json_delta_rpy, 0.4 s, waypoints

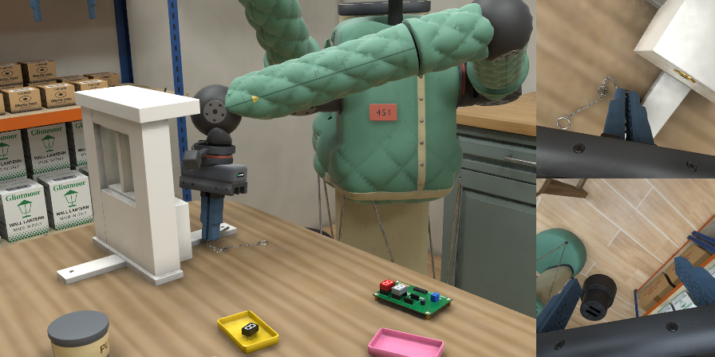R 248 -770 388, 0 0 -100, 0 -100 0, 110. L 676 -427 27, 15 -9 -98, -54 -84 0, 4. Camera 1704 -304 421, -96 -2 -28, -1 100 -4

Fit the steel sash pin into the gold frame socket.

{"right": {"position": {"x": -0.3, "y": 1.1, "z": 0.7}, "rotation": {"roll": -0.1, "pitch": -0.1, "yaw": 0.0}}, "left": {"position": {"x": -15.8, "y": 28.3, "z": 44.9}, "rotation": {"roll": -6.8, "pitch": 5.8, "yaw": -12.4}, "grip": 0.00}}
